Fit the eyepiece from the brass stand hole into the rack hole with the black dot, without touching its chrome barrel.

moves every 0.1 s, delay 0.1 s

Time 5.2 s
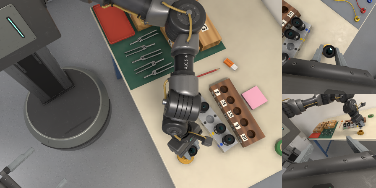C571 R438678265558528576577512437110e337673227 L545726281538586467435500424037e528653363

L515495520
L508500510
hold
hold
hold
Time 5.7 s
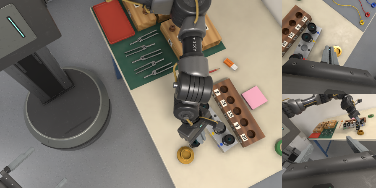C571 R438678265558528576577512437110e337673227 L552723290538587467435500424000e531651372

hold
L500509500500500500540
L499517498500500500540
L499519498500500500540
L499515498500500500540
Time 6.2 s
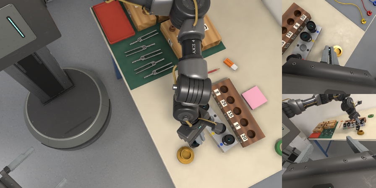C571 R438678266558528576577512437110e337673227 L551727289538587468435500424012e531653371

L499509500500500500536
hold
hold
hold
L499508500
